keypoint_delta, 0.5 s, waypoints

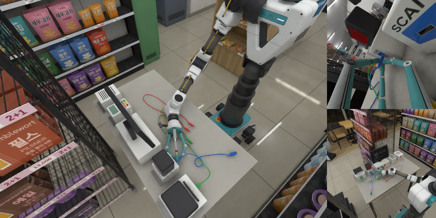R 18 760 268, 5 8 -100, 5 100 8, 2, tips 0 -11 197, 3 4 196, -3 5 196. Base. Camera 801, -5 80 60, 100 6 0

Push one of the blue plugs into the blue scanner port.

R487503498494431494502566504t500541479i456472467m544472467 B500500500
